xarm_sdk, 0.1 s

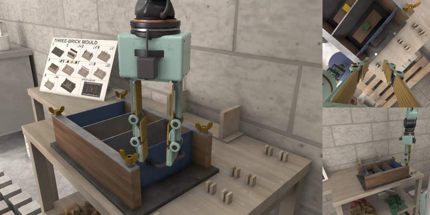R 538 -238 153, -1 1 -100, 47 -88 -1, 48. Base. Camera 163 -611 448, 68 65 -35, 69 -73 -2
arm.set_servo_cartesian([538.5, -238.2, 153.0, -179.3, 0.1, 27.9])
arm.set_gripper_position(231)
base.move(0.0, 0.0, 0.0)

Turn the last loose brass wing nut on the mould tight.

arm.set_servo_cartesian([512.6, -252.4, 153.0, -180.0, -0.1, 31.9])
base.move(-0.1, -0.1, 0.0)
